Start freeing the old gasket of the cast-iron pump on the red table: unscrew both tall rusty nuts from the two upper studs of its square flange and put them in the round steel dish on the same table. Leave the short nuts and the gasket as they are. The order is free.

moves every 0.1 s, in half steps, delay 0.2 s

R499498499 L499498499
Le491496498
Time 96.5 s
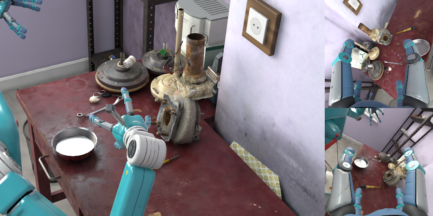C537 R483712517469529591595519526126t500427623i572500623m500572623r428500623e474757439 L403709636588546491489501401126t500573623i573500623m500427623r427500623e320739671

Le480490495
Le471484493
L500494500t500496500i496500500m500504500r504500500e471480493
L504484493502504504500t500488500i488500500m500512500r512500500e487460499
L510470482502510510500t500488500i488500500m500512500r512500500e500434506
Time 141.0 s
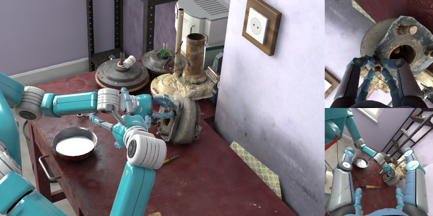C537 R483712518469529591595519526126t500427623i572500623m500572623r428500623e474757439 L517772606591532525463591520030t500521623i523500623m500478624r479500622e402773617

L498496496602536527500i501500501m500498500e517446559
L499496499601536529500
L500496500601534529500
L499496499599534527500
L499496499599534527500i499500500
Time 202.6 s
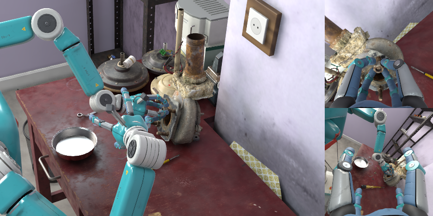C537 R483712518469529591595519526126t500427623i572500623m500572623r428500623e474757439 L512772604592532525531483406018t500515624i518500623m500484623r483500624e420703619

L497496500409470475500t500489494i485500492m500517491r516500492
L497496500401466473500
L496496502399466471500
L496496502399468471500t500491495e484556539
L497496503399468471500
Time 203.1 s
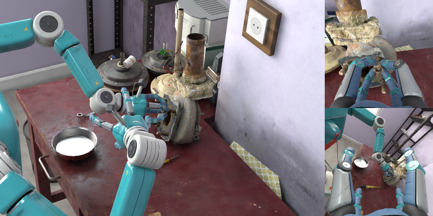C537 R483712517469529591595519526126t500427623i572500623m500572623r428500623e474757439 L512772604592532525539418459016t500514622i516500622m500485623r484500622e417716632

L497496503401466473500
L497496503398466473500
L497496503401466473500
L496496502399466471500
L496496502399466471500
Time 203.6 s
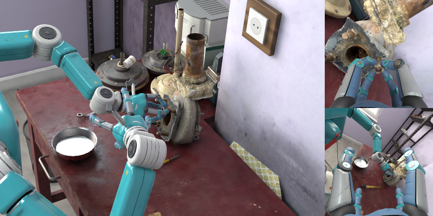C537 R483712517469529591595519526126t500427623i572500623m500572623r428500623e474757439 L512771604592532524514418555016t500513622i516500622m500484623r484500622e412734639

L497496500399466471500
L497496500401466473500
L497496500399466471500e482568481
L497496500399466471500
L497496500401466473500i486499493r514499493
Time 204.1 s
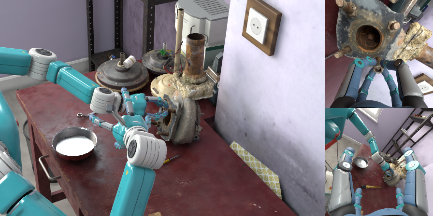C537 R483712517469529591595519526126t500427623i572500623m500572623r428500623e474757439 L512771604592531524471510595016t500513622i516500622m500484623r485500622e407754636

L497496500401466473500i486499493r514499493
L499496499401466473500i485499493r514499493
L499496499399466471500i485498492m500517491r514498493
L499496499399466471500i485498492r514498493e483548439
L499496499399466471500i485498492r514498493
